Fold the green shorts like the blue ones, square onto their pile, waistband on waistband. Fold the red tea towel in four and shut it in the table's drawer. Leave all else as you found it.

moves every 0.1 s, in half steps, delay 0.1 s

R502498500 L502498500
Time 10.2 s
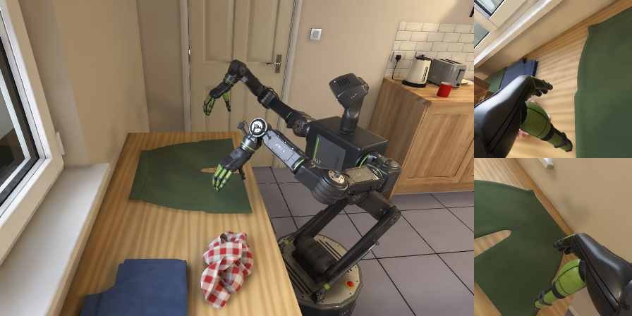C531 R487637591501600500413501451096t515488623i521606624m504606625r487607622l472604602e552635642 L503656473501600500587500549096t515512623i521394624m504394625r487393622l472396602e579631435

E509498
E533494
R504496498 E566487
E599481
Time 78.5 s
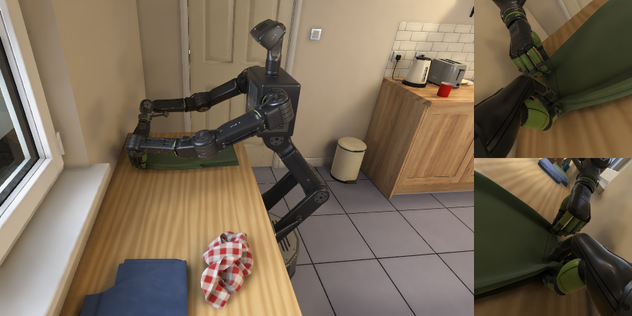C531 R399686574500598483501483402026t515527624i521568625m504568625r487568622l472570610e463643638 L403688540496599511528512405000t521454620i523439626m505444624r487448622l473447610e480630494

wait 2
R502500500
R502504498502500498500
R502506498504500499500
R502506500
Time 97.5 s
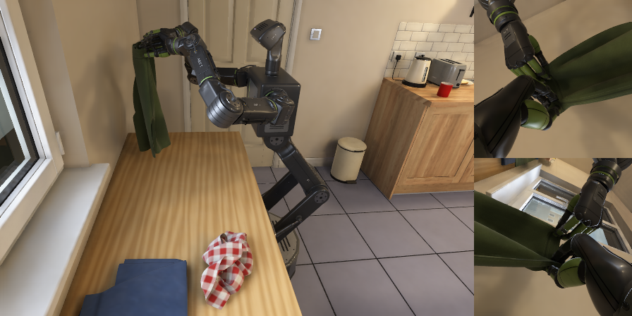C531 R413562570406525475522487403000t517546621i516563626m503559625r487554621l473556609e455607651 L417561542405526486518514403000t521452620i524438627m504445624r487449622l473447610e497583466

L502492502
hold
R504498503
hold
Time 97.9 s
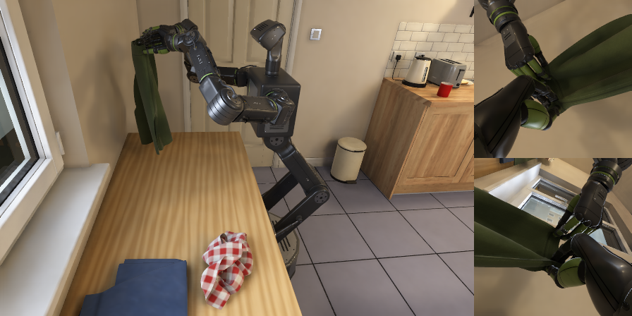C531 R413560570406525475522487403000t517546621i516563626m503559625r487554621l473556609e455607651 L417560542404526486518514403000t521452620i524438627m504445624r487449622l473447610e497582466

hold
L504498501
L506500499
hold
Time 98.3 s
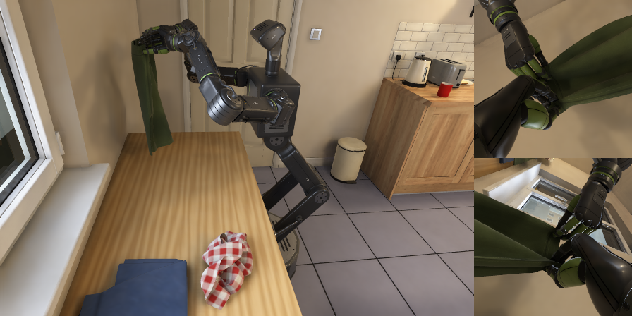C531 R413561570406525475522487403000t517546621i516563626m503559625r487554621l473556609e455607651 L417560542404526486518514403000t521452620i524438627m504445624r487449622l473447610e498583466

L502498500
hold
hold
hold
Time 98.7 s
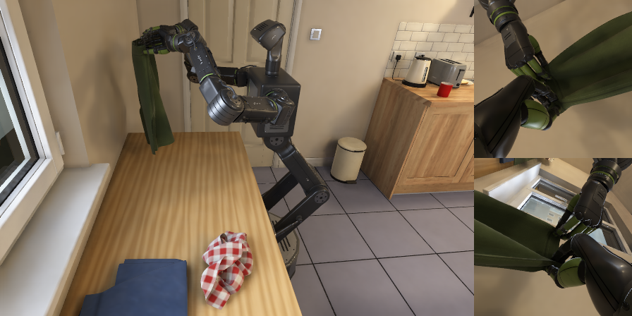C531 R413561570406525475522487403000t517546621i516563626m503559625r487554621l473556609e455607651 L417560542404526486518514403000t521452620i524438627m504445624r487449622l473447610e497583466

hold
hold
hold
hold
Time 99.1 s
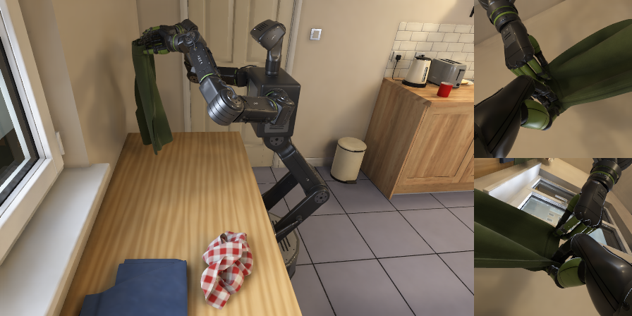C531 R413561570406525475522487403000t517546621i516563626m503559625r487554621l473556609e455607651 L417560542404526486518514403000t521452620i524438627m504445624r487449622l473447610e497583466

hold
hold
hold
hold
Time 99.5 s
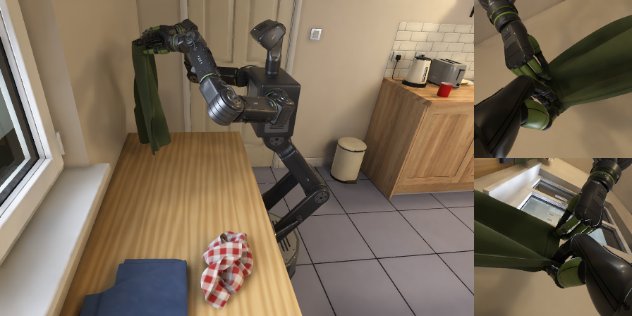C531 R413561570406525475522487403000t517546621i516563626m503559625r487554621l473556609e455607651 L417560542404526486518514403000t521452620i524438627m504445624r487449622l473447610e497583466

hold
hold
hold
hold
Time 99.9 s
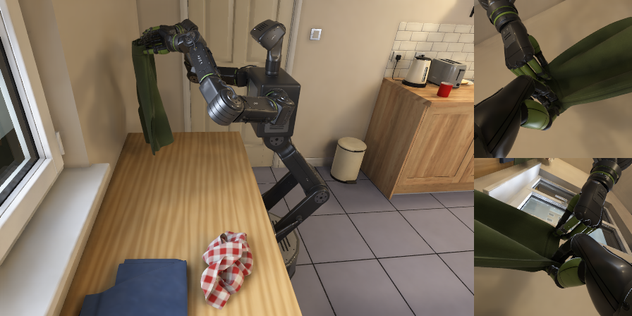C531 R413561570406525475522487403000t517546621i516563626m503559625r487554621l473556609e455607651 L417560542404526486518514403000t521452620i524438627m504445624r487449622l473447610e497583466

hold
hold
hold
hold
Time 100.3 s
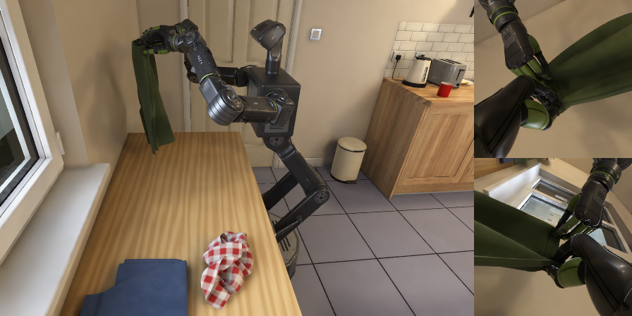C531 R413561570406525475522487403000t517546621i516563626m503559625r487554621l473556609e455607651 L417560542404526486518514403000t521452620i524438627m504445624r487449622l473447610e497583466

hold
hold
hold
hold
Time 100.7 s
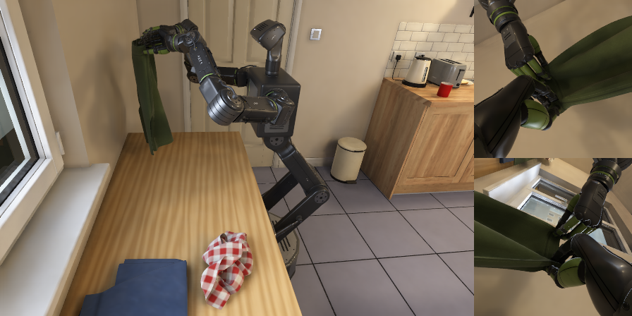C531 R413561570406525475522487403000t517546621i516563626m503559625r487554621l473556609e455607651 L417560542404526486518514403000t521452620i524438627m504445624r487449622l473447610e497583466

hold
hold
hold
hold
